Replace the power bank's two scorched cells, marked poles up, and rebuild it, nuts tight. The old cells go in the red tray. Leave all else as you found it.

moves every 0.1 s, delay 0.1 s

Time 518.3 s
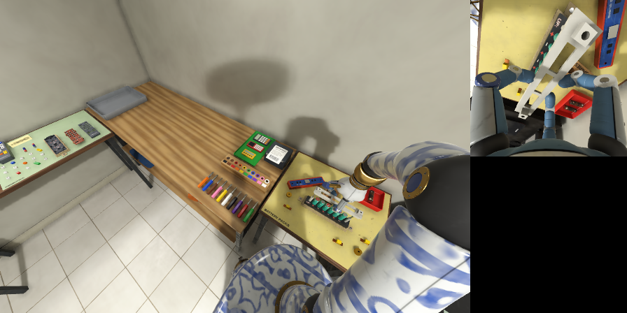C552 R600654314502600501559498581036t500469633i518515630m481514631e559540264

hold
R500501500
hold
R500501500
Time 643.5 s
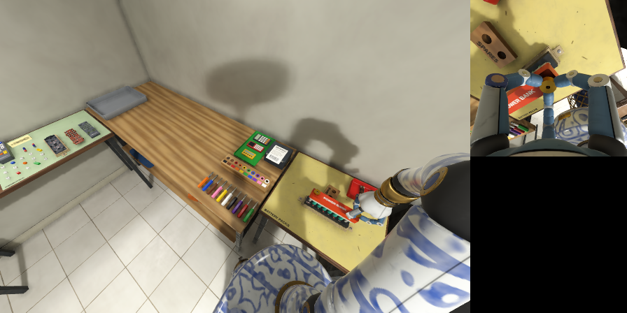C552 R615656301500600500475500403020t500481632i515509632m485509632e565541263

hold
Ri495498497m505497497
R500499499
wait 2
R500499500500502500500t500503498i496498498m504498498
Rt500501499i499499499m502499499
R500499499500494500500t500499500i501500500m499500500
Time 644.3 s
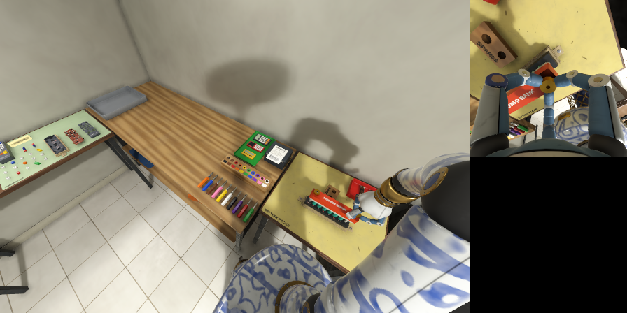C552 R615656301500600500474500403021t500481632i515510632m485509632e565541263

R500499499500482500500t500499500i501501500m499500500
R500499500500465500500t500498500i501501500m498501500
R500500500500451500500t500498500i502502500
R500500500500444500500t500497500i503501500m498502500
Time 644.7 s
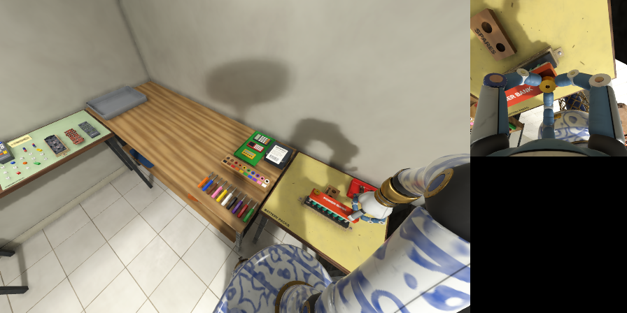C552 R615656301500600500499500400025t500478632i517510633m483510633e565541262

R500500500500442500500t500499500i503501500
R500499500500442500500m498501500
R500499500500442501500
R500500500499442501500
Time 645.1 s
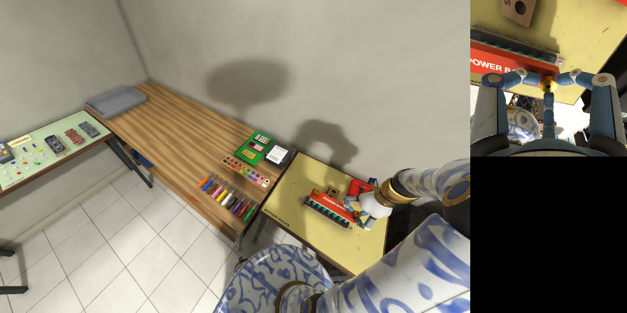C552 R615656301501600500573500432030t500477632i520512633m481511633e568541259

R500500500499442500500
R500500500500443500500
R500500500500443500500
R500500500500443500500
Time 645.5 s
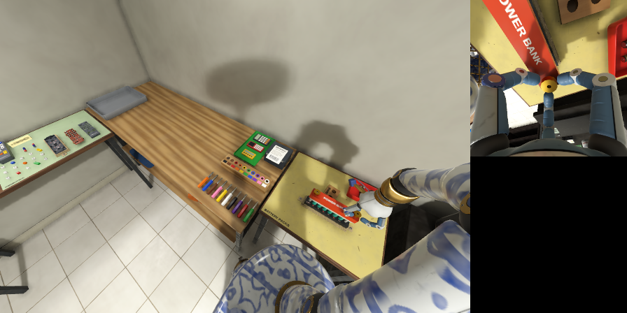C552 R615656301500600500600500509030t500477632i520512633m480512633e571540257

R500500500500443500500
R500499499499442500500
R500500500499442500500
R500500500500442500500
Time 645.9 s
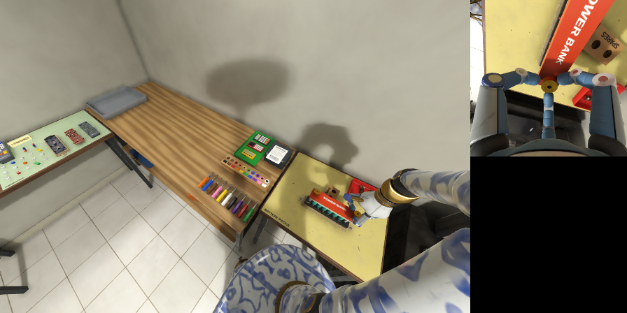C552 R615656301500600500560500580030t500477632i520512633m480512633e573540254

R500500500500443501500
R500499500499443500500
R500500500499443500500
R499500500500442500500
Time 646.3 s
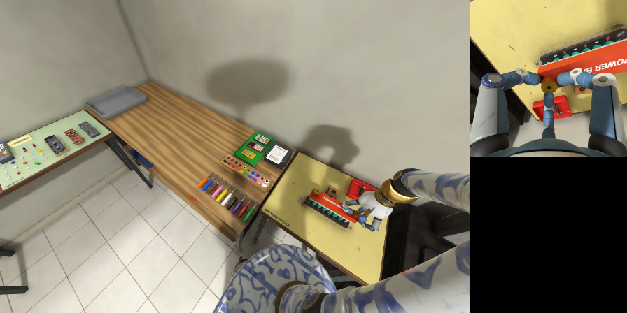C552 R615656301500600500481500598030t500477632i520512633m480512633e576541252

R500500500500442500500
R500499500500443500500
R500500500500443500500e511502490
R500500500500442500500
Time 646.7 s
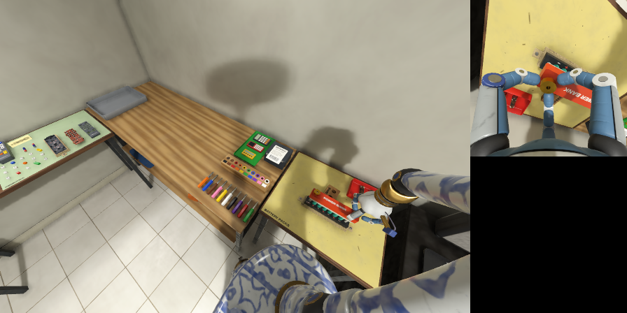C552 R615656301500600500414500552030t500477632i520512633m480512633e579541249

R500500500500442500500
R500499500500442500500
R500500500500442500500
R500500500500443500500
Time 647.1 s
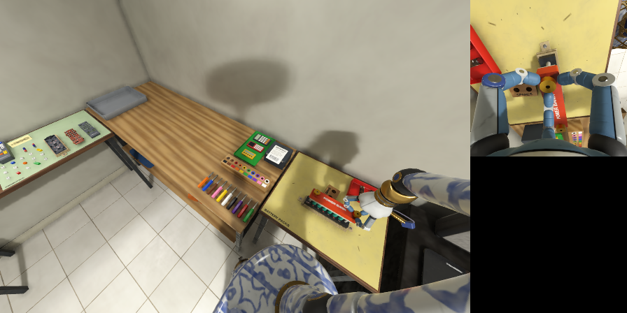C552 R615656301500600500404500471030t500477632i520512633m480512633e583542245

R500500500500447500500e515506487
R500500500500465500500
hold
R499500500500498500500
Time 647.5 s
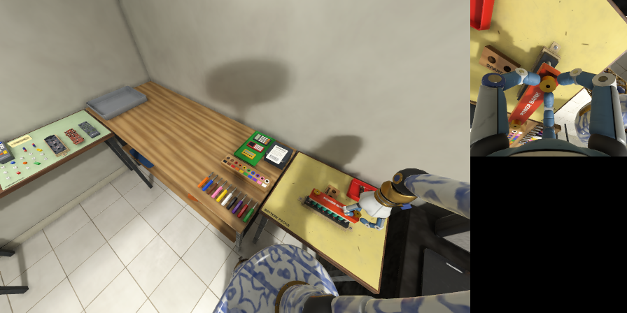C552 R615656301500600500446500416030t500477632i520512633m480512633e588544241

hold
Rt500503500i497498500m503498500
R500500500500502500500t500505500i496497500m504497500e503502497
R500500500500503500500t500505500i496497500m504497500e505502496
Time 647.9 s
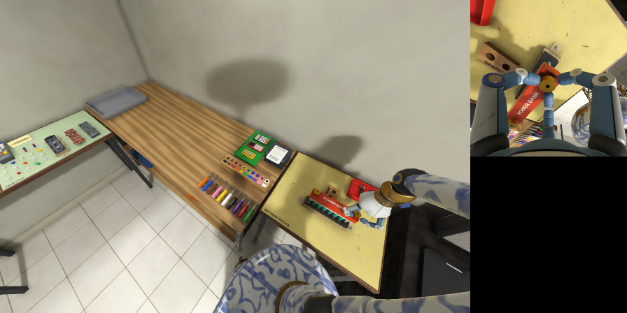C552 R614656301500600500448500415030t500477632i520512633m480512633e589544241

R500500500500504500500t500499500i495497500m505498500e505502497
R500500500500505500500t500499500i499499500m501500500e503501498
R500500500500506500500t500503498i496498497m504498497e501501499
R500500500500511500500t500506497i493496495m506496495
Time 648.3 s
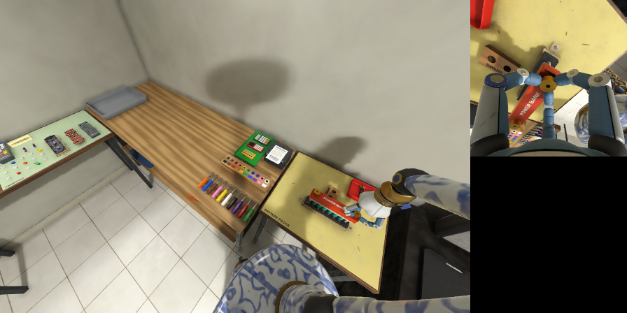C552 R614656301500600500443500418023t500478633i517509634m484509633e590545239

R500500500500529500500t500508496i491495493m508495494
R500499500500547500500
R500499500500556500500t500506497i491496495
R500499499500557500500m507495495
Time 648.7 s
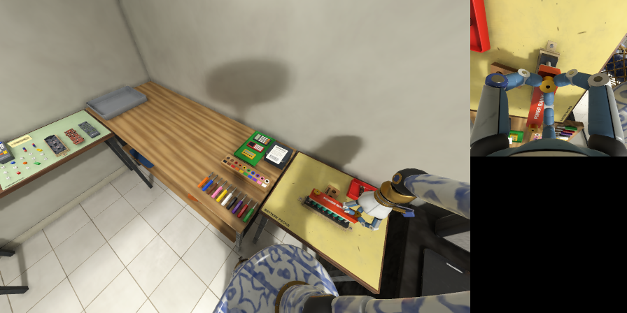C552 R614656301500600500416500446021t500481632i516508632m485509632e588544241

R500499499500557500500
R501499500500558500500i492496495m507494495
R501499500500558500500
R500499499500557500500
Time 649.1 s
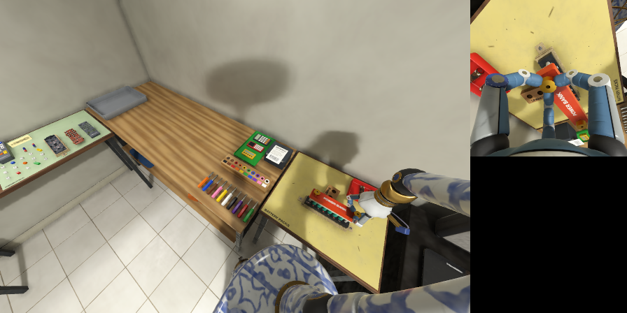C552 R615656301500600500404500526020t500481632i516509632m485509632e583542246

R500499499500557500500
R500499500500557500500
R500500500500558500500
R500499500500558500500
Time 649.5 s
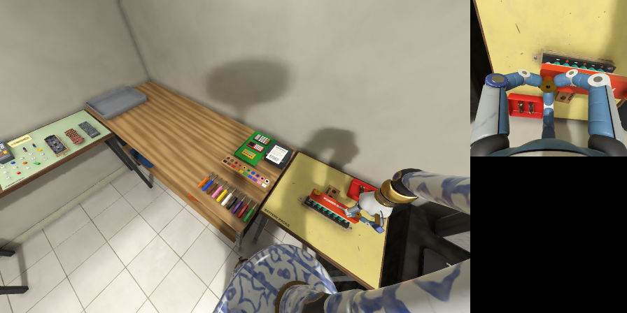C552 R615656301500600500454500589021t500481632i516508632m485509632e579541249

R500499500500558500500
R500500500501558500500
R500500500501558500500
R499499499500557500500
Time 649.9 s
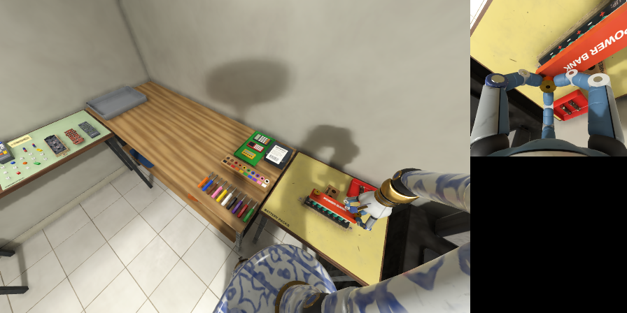C552 R615656301500600500536500593020t500481632i516508632m485509632e576541252

R499499500500557500500
R499500500500557500500
R500500500500558500500
R500499500500558500500
